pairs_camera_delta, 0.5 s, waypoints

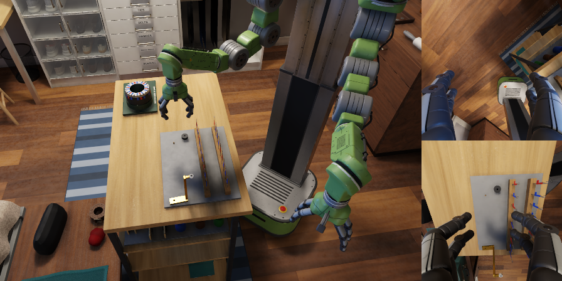R -133 -109 1274, -1 67 74, 99 -10 10, 69, tips 18 -43 147, 18 43 146, -18 43 146, -18 -42 147. L 306 245 905, 0 68 74, -82 -43 39, 126, tips 18 74 147, 18 -74 147, -18 -74 147, -18 74 147. Base. Camera 1908, 0 -68 -74

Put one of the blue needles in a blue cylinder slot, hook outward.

R: position x=+26 y=+43 z=-35 rotation rx=-1.1 ry=+0.1 rz=-0.1 grip=-43 thumb thumb_x=+0 thumb_y=+24 thumb_z=+0 index index_x=+0 index_y=-22 index_z=+0 middle middle_x=+0 middle_y=-22 middle_z=+0 ring ring_x=+0 ring_y=+22 ring_z=+0 | L: position x=+0 y=+0 z=+0 rotation rx=+0.0 ry=+0.0 rz=+0.0 | base forward=+0 left=+0 turn_left=+0.0
